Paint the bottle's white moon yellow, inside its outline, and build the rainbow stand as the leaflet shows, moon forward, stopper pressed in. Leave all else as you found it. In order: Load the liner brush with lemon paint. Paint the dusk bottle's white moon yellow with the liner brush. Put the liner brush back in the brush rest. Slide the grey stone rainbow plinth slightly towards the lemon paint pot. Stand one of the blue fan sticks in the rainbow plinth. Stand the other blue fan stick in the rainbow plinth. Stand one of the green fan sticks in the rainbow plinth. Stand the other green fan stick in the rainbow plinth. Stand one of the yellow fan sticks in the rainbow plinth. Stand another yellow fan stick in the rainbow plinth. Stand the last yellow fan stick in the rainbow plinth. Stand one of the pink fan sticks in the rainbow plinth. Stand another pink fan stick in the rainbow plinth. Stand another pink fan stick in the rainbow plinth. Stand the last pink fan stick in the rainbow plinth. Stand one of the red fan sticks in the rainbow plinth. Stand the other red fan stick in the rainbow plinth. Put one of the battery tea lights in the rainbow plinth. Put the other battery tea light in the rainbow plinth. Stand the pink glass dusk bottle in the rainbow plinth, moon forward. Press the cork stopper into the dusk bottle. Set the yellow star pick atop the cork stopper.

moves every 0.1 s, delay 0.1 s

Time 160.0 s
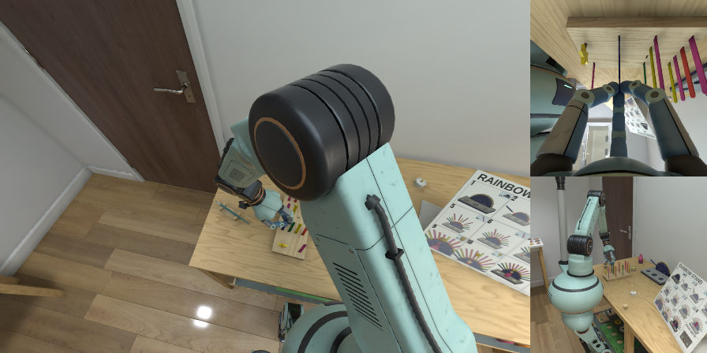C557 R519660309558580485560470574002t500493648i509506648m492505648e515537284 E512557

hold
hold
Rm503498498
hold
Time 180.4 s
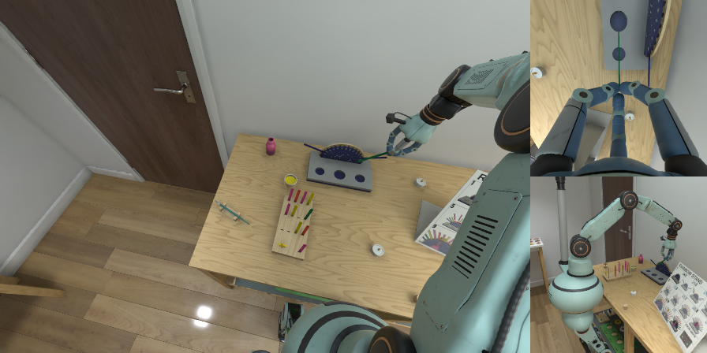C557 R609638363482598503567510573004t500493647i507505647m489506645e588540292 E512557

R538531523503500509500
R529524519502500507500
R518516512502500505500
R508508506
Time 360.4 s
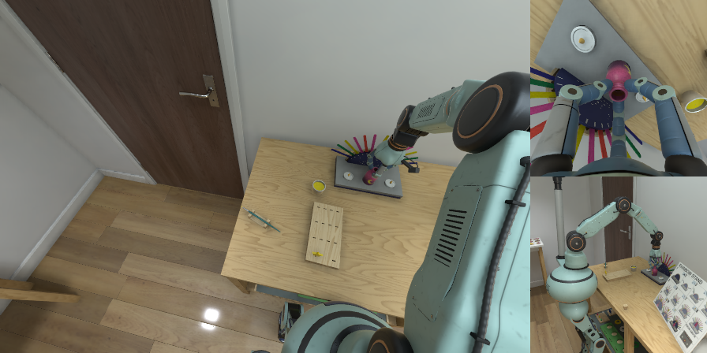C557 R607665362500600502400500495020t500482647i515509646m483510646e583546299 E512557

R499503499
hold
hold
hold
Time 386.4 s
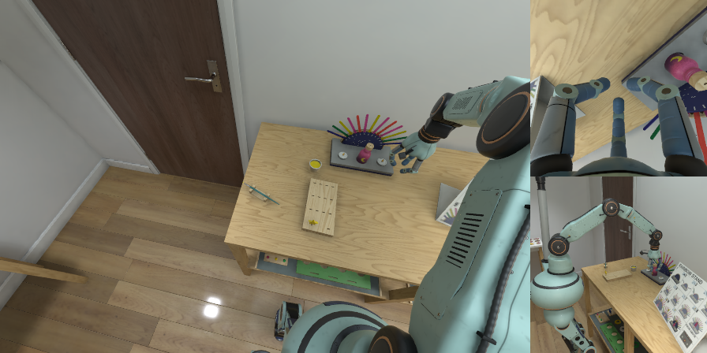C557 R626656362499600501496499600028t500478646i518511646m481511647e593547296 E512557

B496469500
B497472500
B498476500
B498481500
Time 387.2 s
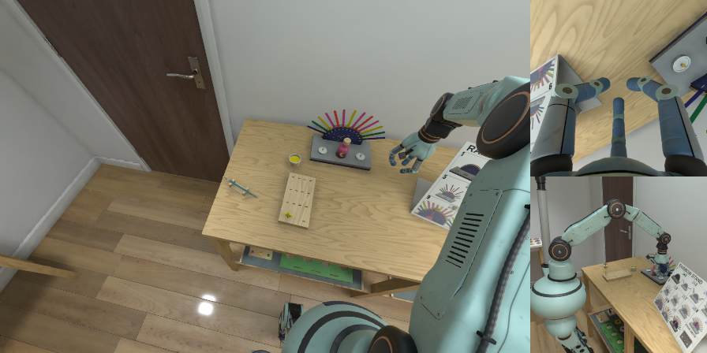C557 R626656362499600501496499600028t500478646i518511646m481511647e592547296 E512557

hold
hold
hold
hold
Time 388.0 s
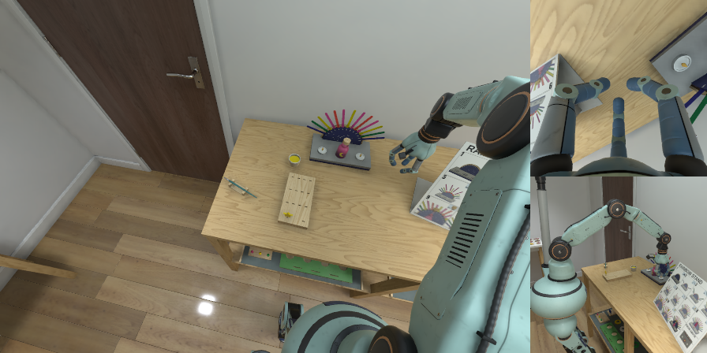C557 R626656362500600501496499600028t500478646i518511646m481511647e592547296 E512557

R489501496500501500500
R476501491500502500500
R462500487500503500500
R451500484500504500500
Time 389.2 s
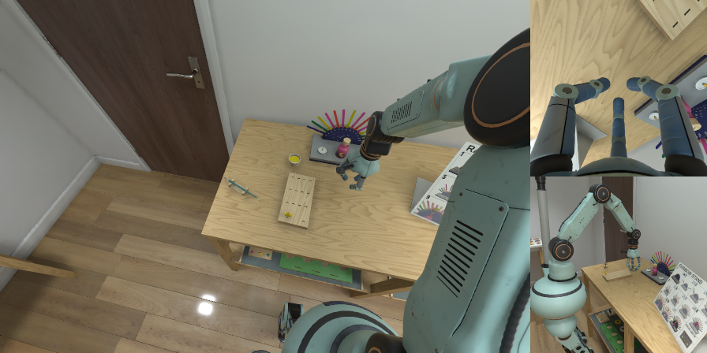C557 R574656344500600501511499599028t500478646i518511646m481511647e566527287 E512557

R444505480499505501500
R445507479500504501500
R445509479500504500500
R446512478500505500500
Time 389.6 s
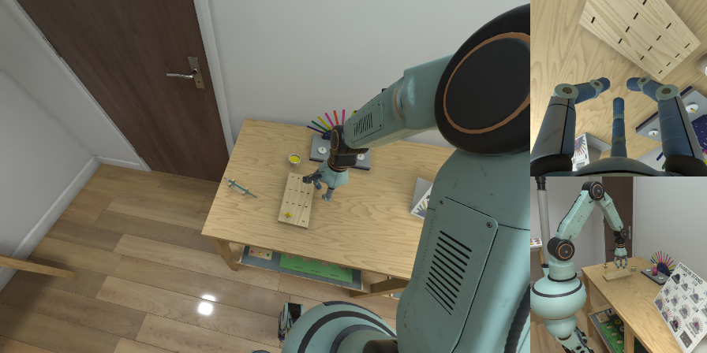C557 R550658335500600501518499598028t500478646i518511647m481511647e554524284 E512557

R450515479499504501500
R456516480499504501500
R467514485500503501500
R478510490
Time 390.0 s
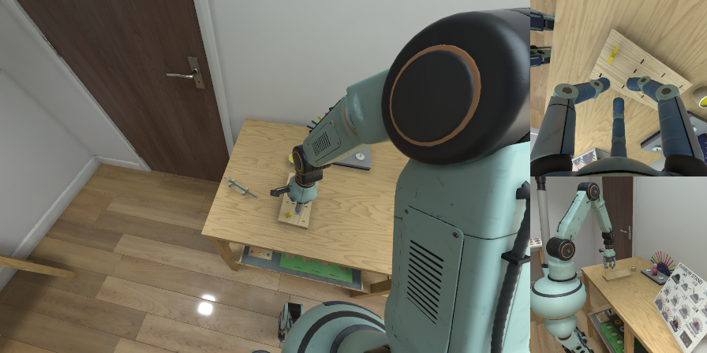C557 R529664325501600500524500597028t500478646i518511647m481511647e543525284 E512557

R489505495
R497502498
hold
hold
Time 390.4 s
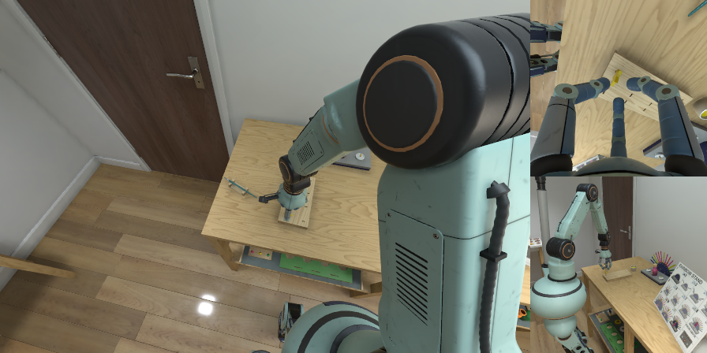C557 R523666322501600500525500597028t500478646i518511647m481511647e539527285 E512557

hold
hold
hold
hold
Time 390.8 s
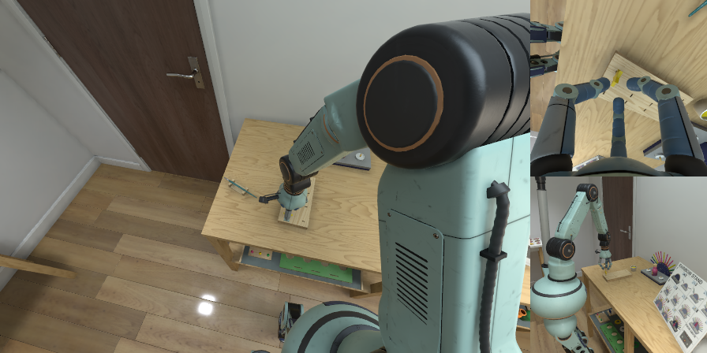C557 R523666322500600500525500597028t500478646i518511647m481511647e539527285 E512557

R500507500
R500514500
R501517500
R501515500
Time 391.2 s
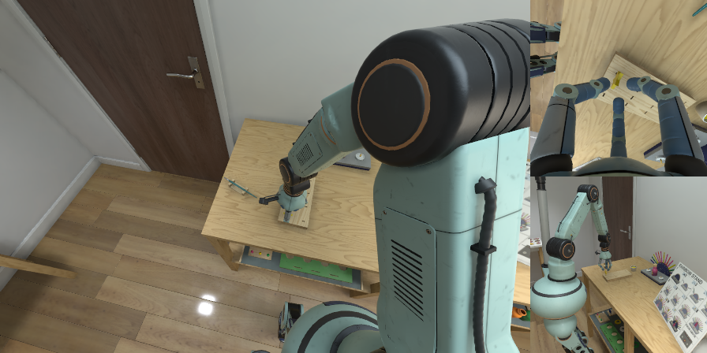C557 R523669322500600500525500597028t500478646i518511647m481511647e538529287 E512557

R500513499
R500511500
R500507500
hold
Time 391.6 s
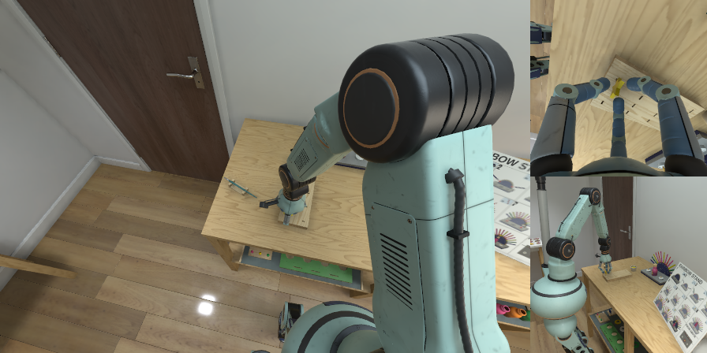C557 R523675322500600500525500597028t500478646i518511647m481511647e537533290 E512557

hold
Rt500504501i496497500m504497500
hold
Rt500505500i496497500m505497500
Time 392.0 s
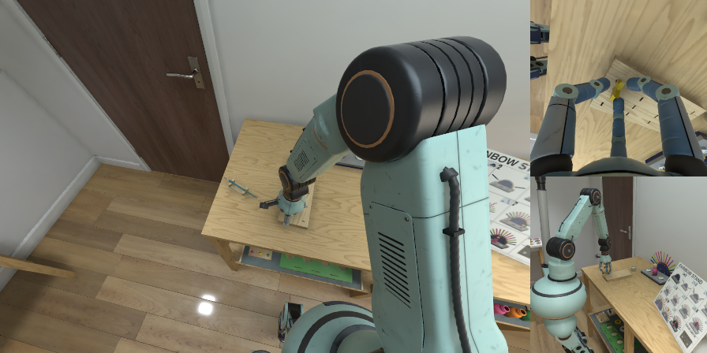C557 R523676322500600500525500597027t500479646i518510647m481511647e537533291 E512557

Rt500506500i495498500m505498500
Rt500506500i495498500m505498500
Rt500505500i495498500m505497500
Rt500506500i495497500m505497500
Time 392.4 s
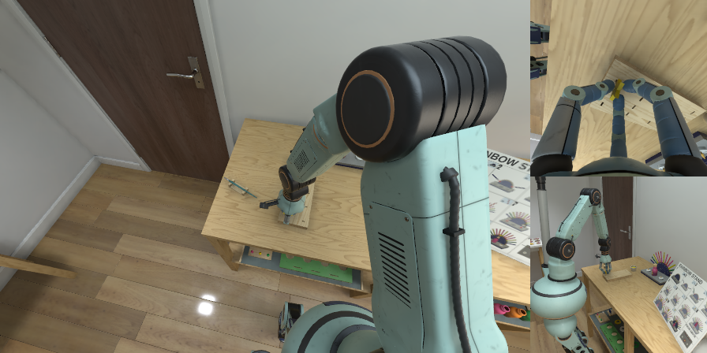C557 R523676322500600500525500597013t500486647i512507647m487508647e537533291 E512557

Rt500501500i499499500m505497500
Rt500503498i497497498m503497498
Rt500507496i493495495m506495495
Rt500511494i489492493m509493493
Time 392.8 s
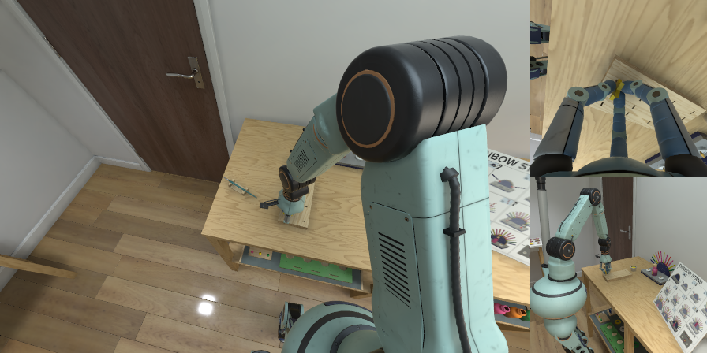C557 R523676322500600500525500597008t500487648i510507647m491506648e537533291 E512557

Rt500512494m509493494
Ri492493495m508493495
Ri493493495
Rt500511495i493492495m507492495
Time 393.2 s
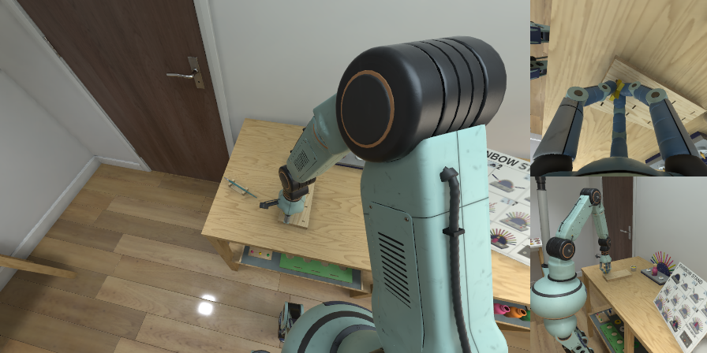C557 R523676322500600500525500597003t500488647i506506645m494505645e537533291 E512557

hold
hold
hold
R500492500t500511494i494492495
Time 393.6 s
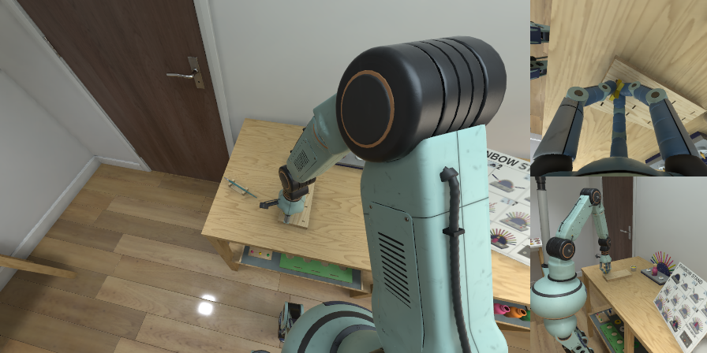C557 R523676322500600500525500597003t500488647i506505645m493505646e537533291 E512557

R500485500
R500483500i495491495m506491495
R500486500
R500492500
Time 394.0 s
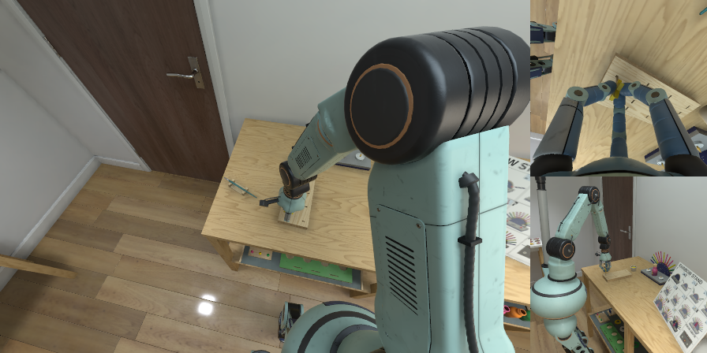C557 R523671322500600500525500597003t500488647i506505645m493505645e538530288 E512557

hold
hold
hold
hold
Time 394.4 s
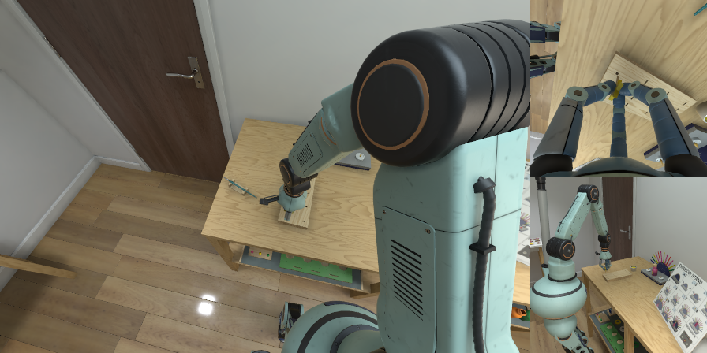C557 R523669322500600500525500597003t500488647i506504645m493504645e538528286 E512557

Rt500512494i496492497m505492496
hold
hold
hold
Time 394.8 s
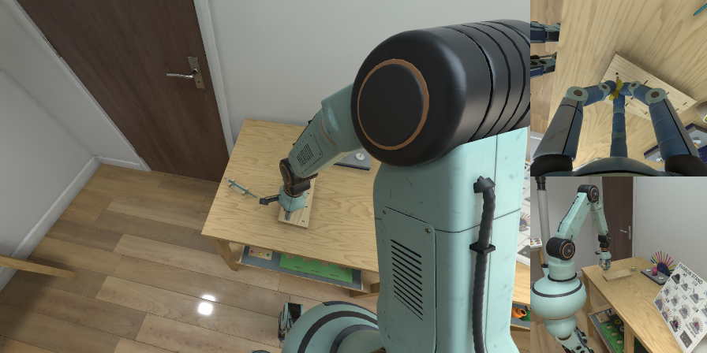C557 R523669322500600500525500597003t500488647i507505645m493504645e538528286 E512557

hold
R507494509m504491496
R514488520499500500500
R523483530
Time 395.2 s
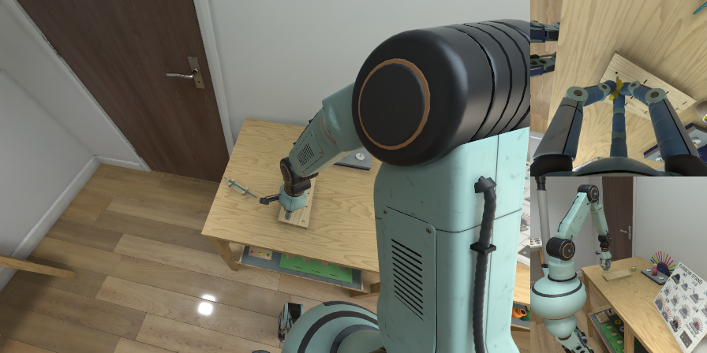C557 R523669323500600500525500597003t500488647i506505646m493504646e539528286 E512557

R529479538499499500500
R533476542499499500500t500513493i497491496m503491496
R535476543499499500500
R537478544
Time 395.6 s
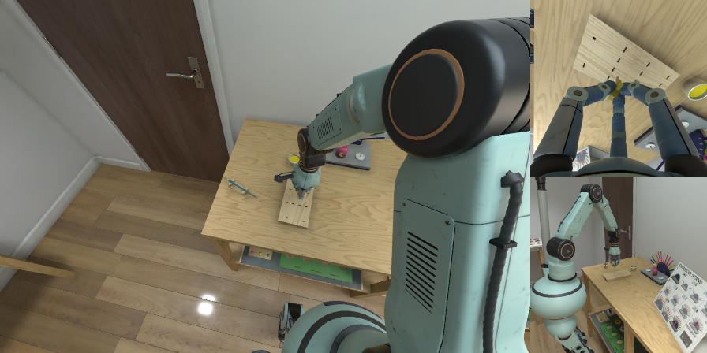C557 R535659339500600498524502597003t500487647i506504645m493504646e547528288 E512557

R536480543499499500500
R537481545
R538483545499499499500
R539486545
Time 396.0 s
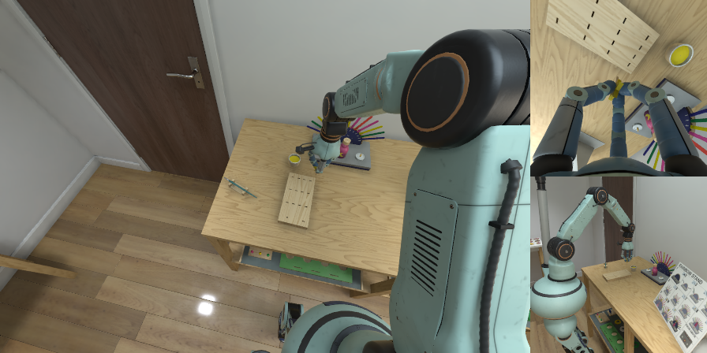C557 R551650358499600497523504597003t500487647i506504645m493504645e555532293 E512557

R539489545499499499500
R539492545
R540495546500499500500
R538498543500499500500
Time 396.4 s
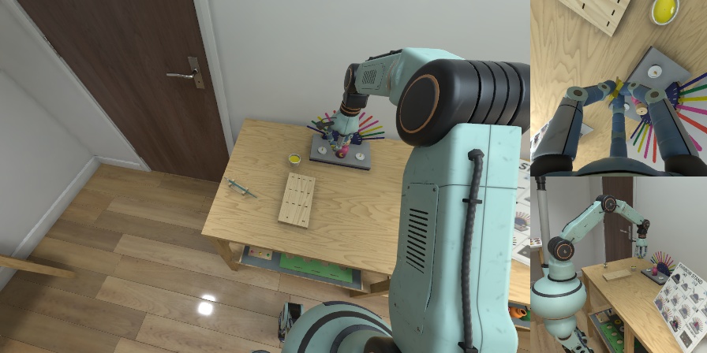C557 R568645378499600495521505598003t500487647i506504645m493504645e563545303 E512557

R535501540
R527503532500500499500
R517503522
R508502511
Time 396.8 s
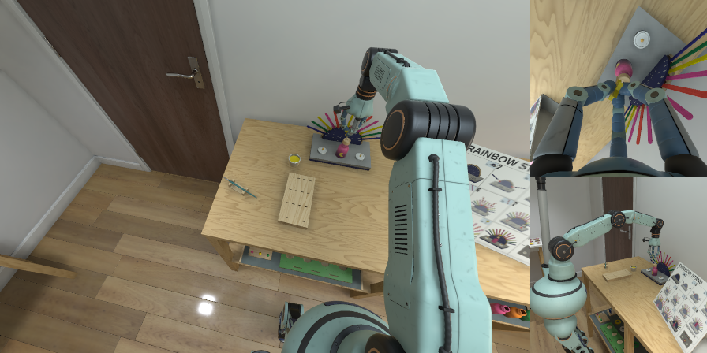C557 R582645394499600493520507598003t500487647i506504645m493504645e570568313 E512557

hold
hold
hold
hold
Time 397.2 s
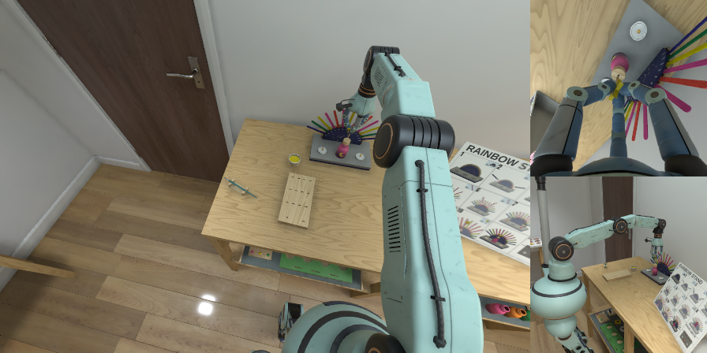C557 R585645397499600494520506598003t500487647i506504645m493504645e571576316 E512557

hold
hold
hold
hold
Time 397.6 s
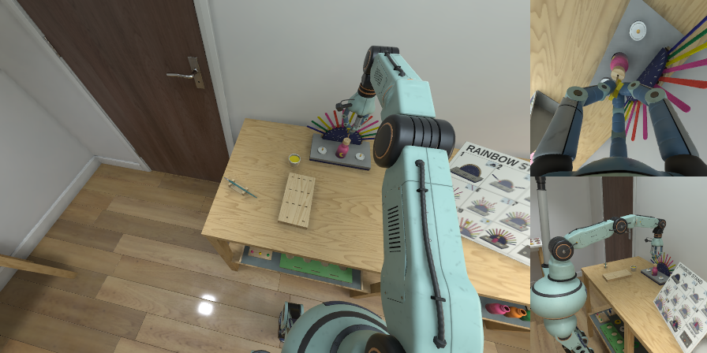C557 R585645397500600494520506598003t500487647i506504645m493504645e571575315 E512557

hold
hold
R500501500
R500503500500500501500
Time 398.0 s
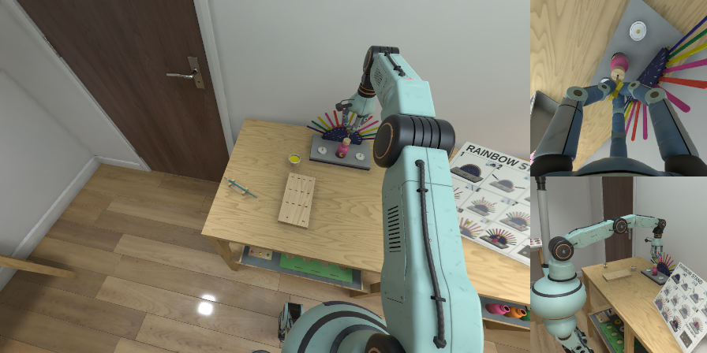C557 R585645397500600494520506598003t500487647i506504645m493504645e571575315 E512557

R500505500500500502500
R501505500
R502505501
R502504501
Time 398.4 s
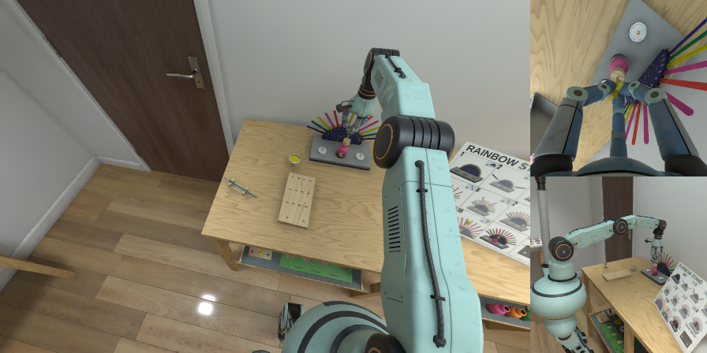C557 R585647397498600494520506598003t500487647i506504645m493504645e572576316 E512557

R502504500
R501504500
R501504500
R501504500
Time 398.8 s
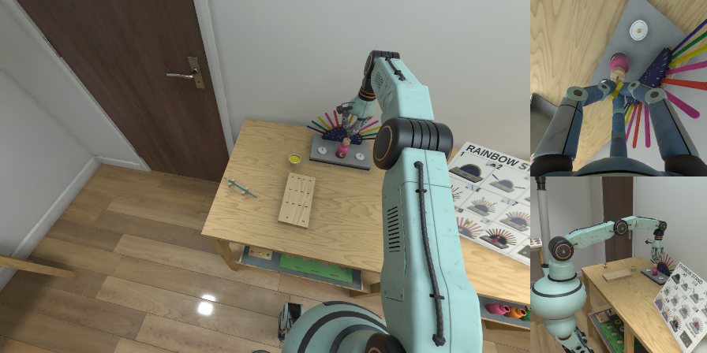C557 R585649397498600494520506598003t500487647i506504645m493504645e572578316 E512557

R500505500
R499505500
R499505500
R499504500
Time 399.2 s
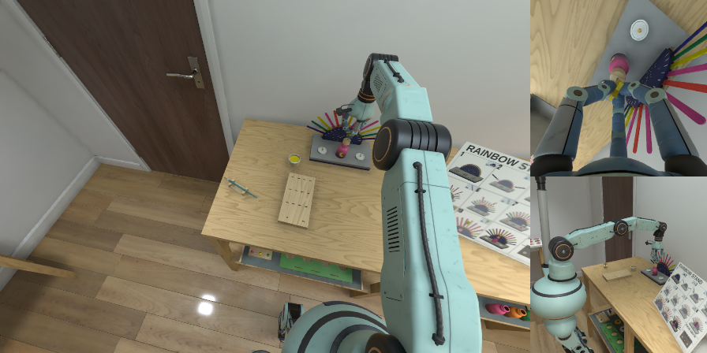C557 R586651397498600494520506598003t500487647i506504645m493504645e572579316 E512557

R500503500
R500502500
hold
hold
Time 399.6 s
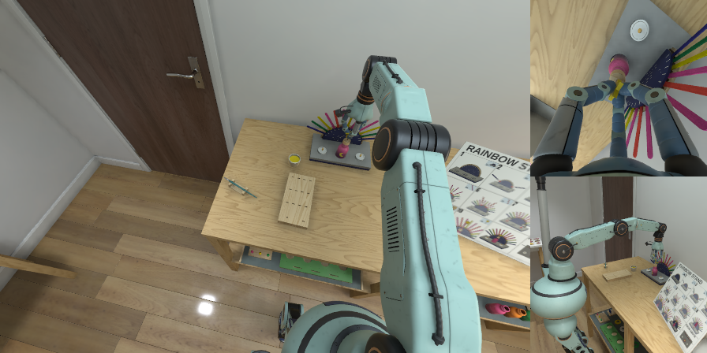C557 R585652397498600494520506598003t500487647i506504645m493504645e572579316 E512557

hold
hold
hold
hold
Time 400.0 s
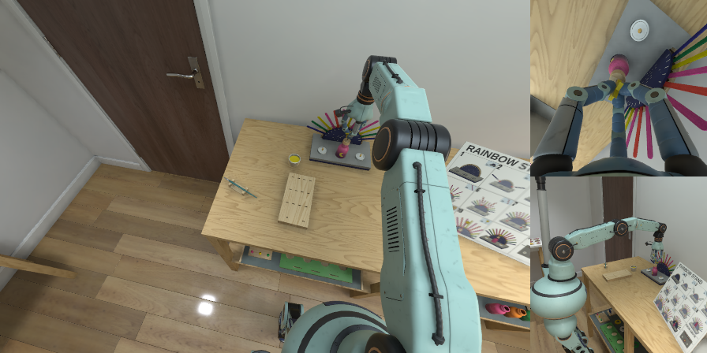C557 R585652397498600494520506598003t500487647i506504645m493504645e572579316 E512557

hold
hold
Rt500511494i498495497m503495497
Rt500504498i499498499m501498499
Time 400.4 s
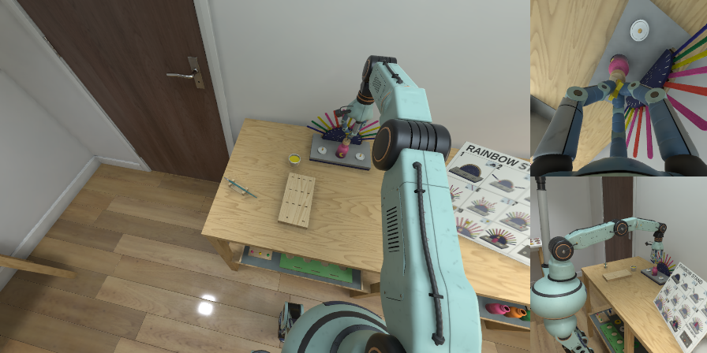C557 R585652397498600494520506598003t500487647i506504645m493504645e572579316 E512557

Rt500499500i501500500m499500500
Rt500497500i503501500m497501500
Rt500495500i505502500m495502500
Rt500490500i513506501m488506501
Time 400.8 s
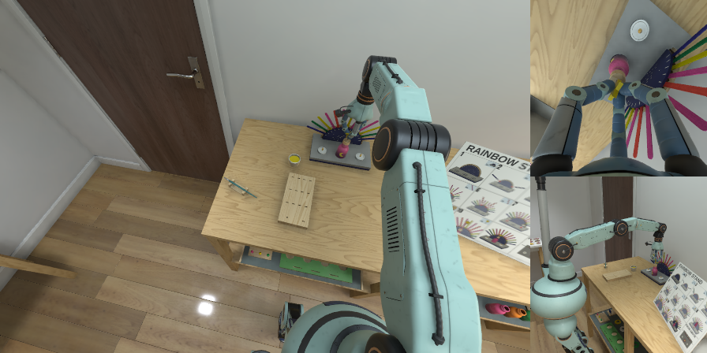C557 R585652397498600494520506598007t500485647i507505645m492505645e572579316 E512557

Ri511506501
Rt500496499
Ri503502501
Rt500501500
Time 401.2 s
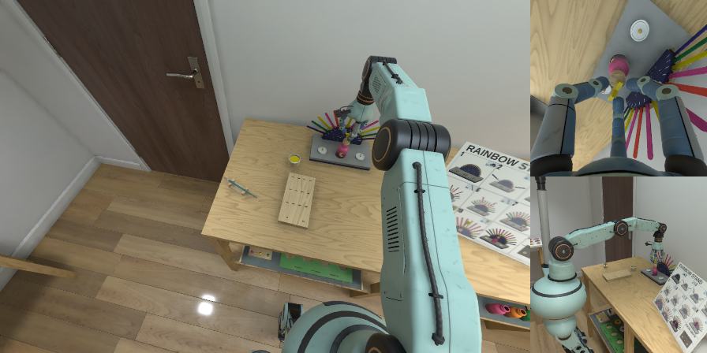C557 R585652397498600494520506598029t500476647i519511646m481510646e572579316 E512557

R500499500
R500491501
R500481501t500496500i504502500m496503500
R500476500t500493500i506504500m494504500
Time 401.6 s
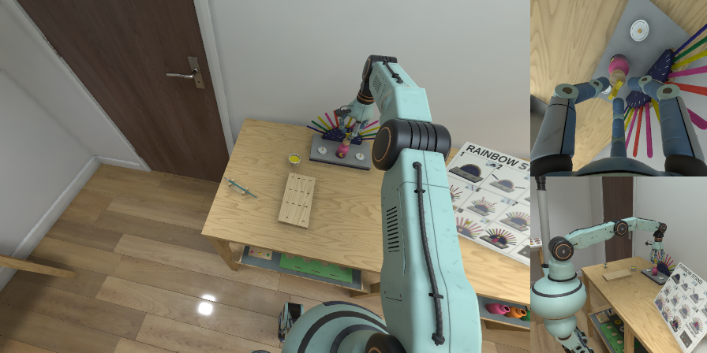C557 R585652397498600494520506598030t500477647i520512647m480511646e572579316 E512557

R500476497i506503500
R498479490
R496481480
R494479471
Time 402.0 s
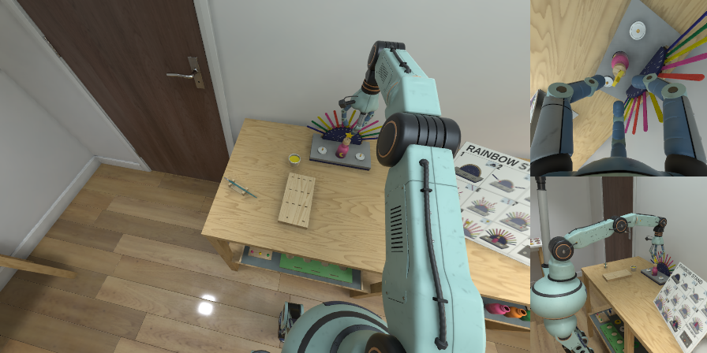C557 R585641396498600494520506598043t500470647i526515647m475515647e572571314 E512557

R493478466
R494482472
R496488481
R498494490
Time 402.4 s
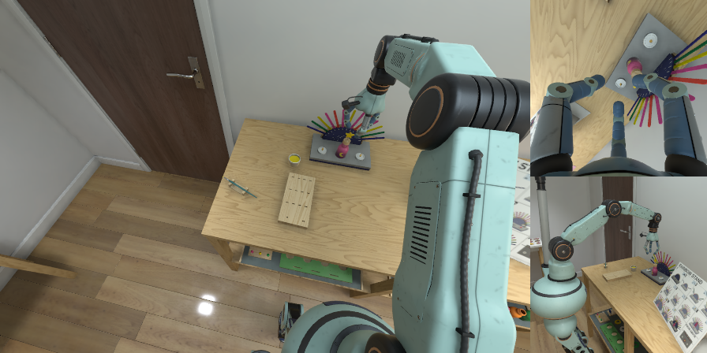C557 R583632384498600495520506598044t500470647i526515647m474515647e570548304 E512557

hold
hold
hold
hold
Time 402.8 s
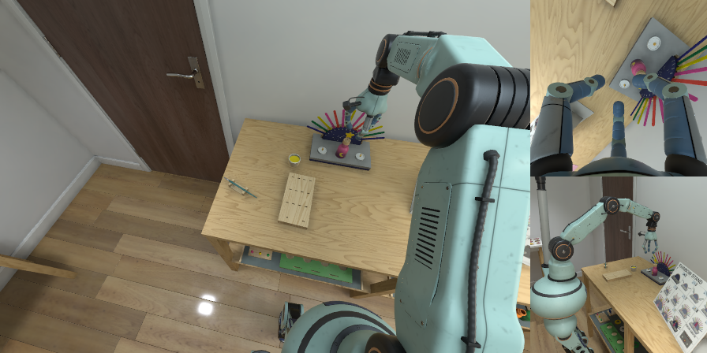C557 R582631381498600494520506598044t500470647i526515647m474515647e569545302 E512557

hold
hold
hold
hold
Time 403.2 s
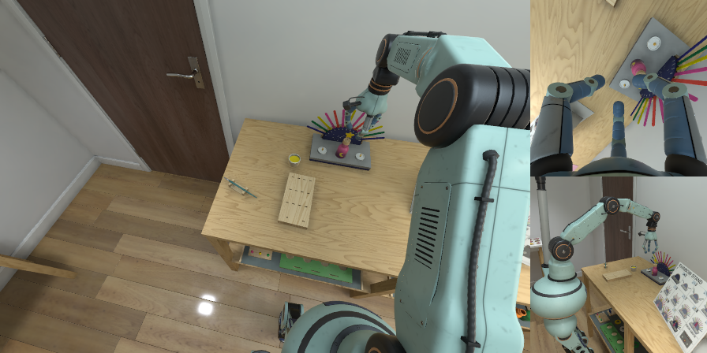C557 R582631381498600494520506598044t500470647i526515647m474515647e569545302 E512557

hold
hold
hold
hold
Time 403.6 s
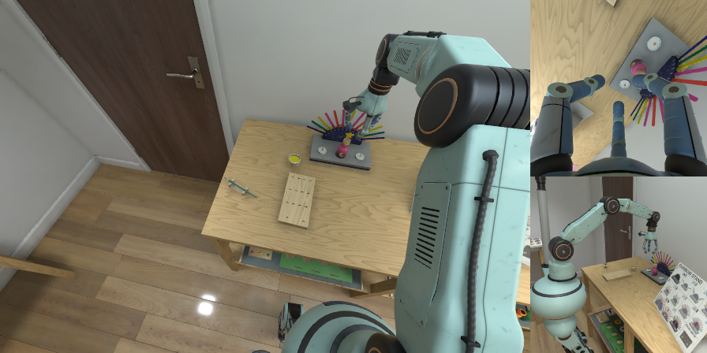C557 R582631381498600494520506598044t500470647i526515647m474515647e569545302 E512557

hold
hold
hold
hold
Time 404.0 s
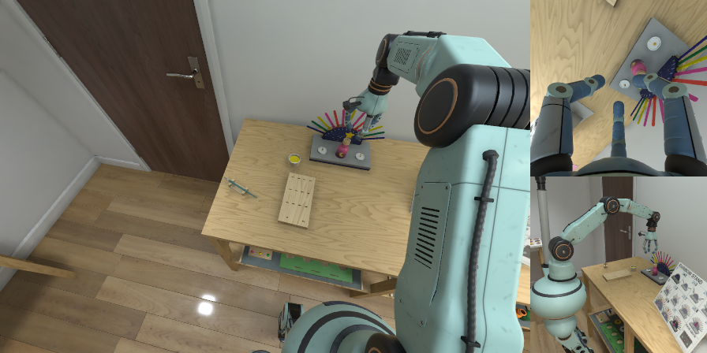C557 R582631381498600494520506598044t500470647i526515647m474515647e569545302 E512557

hold
hold
hold
hold
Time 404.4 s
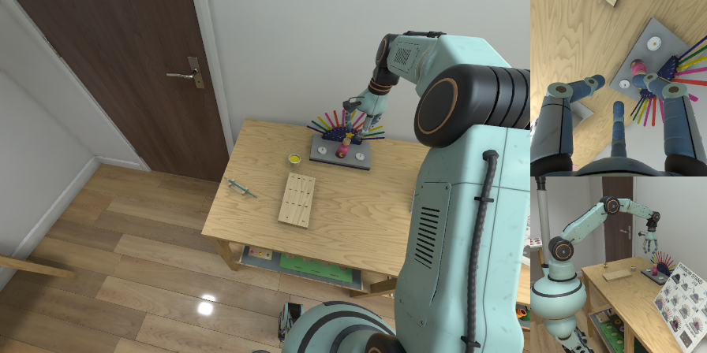C557 R582631381498600494520506598044t500470647i526515647m474515647e569545302 E512557

hold
hold
hold
hold
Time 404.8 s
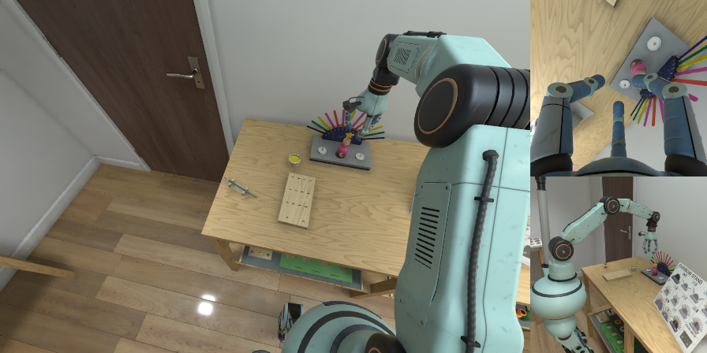C557 R582631381498600494520506598044t500470647i526515647m474515647e569545302 E512557

done
